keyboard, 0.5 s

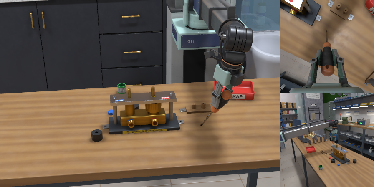R 238 665 1224, -14 97 19, 80 0 60, 31. Base. Camera 798, -1 46 89, 100 2 0

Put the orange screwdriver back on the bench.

> d30 f62 s40 k8 l6 x5
